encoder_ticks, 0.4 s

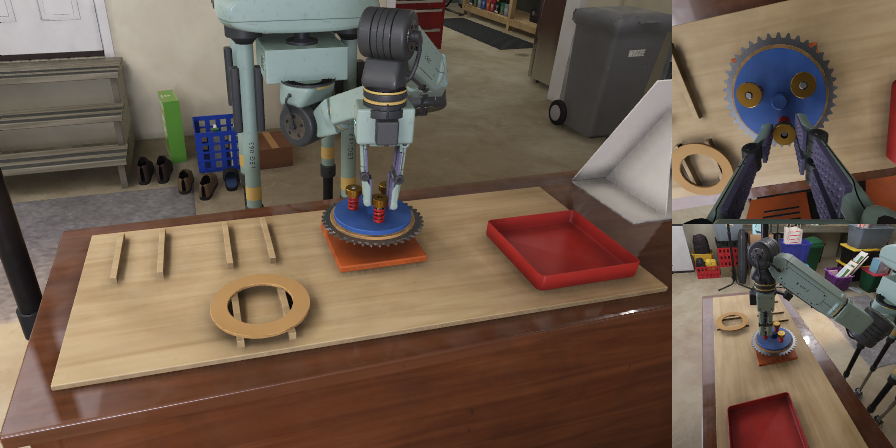R joints -38 112 70 69 74 115 152, 778 4 126, 0 0 -100, 19 98 0, 26. Torso joints 603. Base. Camera 1520 -256 520, -84 21 -50, 24 97 1
1613,3328,2849,2834,2892,3358,3783,26,603,0,0,2048

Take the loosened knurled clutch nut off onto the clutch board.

1612,3328,2848,2833,2892,3360,3785,16,603,0,0,2048
